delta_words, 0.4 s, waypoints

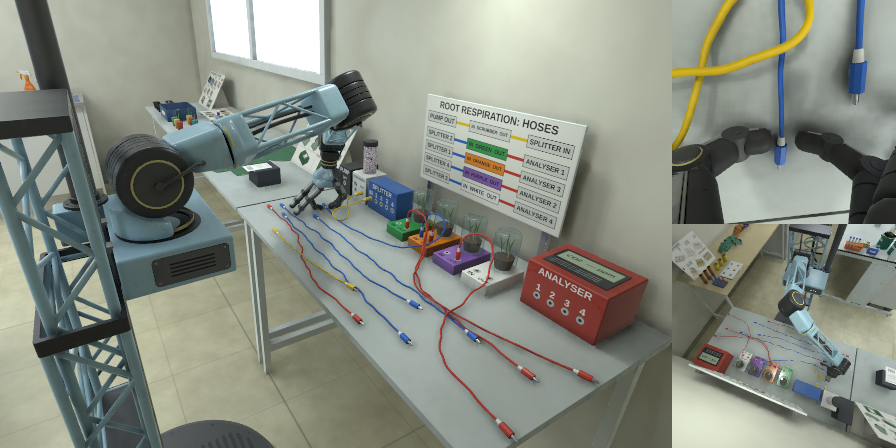R -39 655 1508, -8 99 6, -94 -5 -35, 22, tips 0 -23 157, 30 125 157, 0 22 160, -30 125 157. Base. Camera 659, 0 43 90, 100 0 0

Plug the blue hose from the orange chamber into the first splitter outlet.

R near 1 tipaway 0 close 3t500503502i500500500m500497500r500500500 B500500500
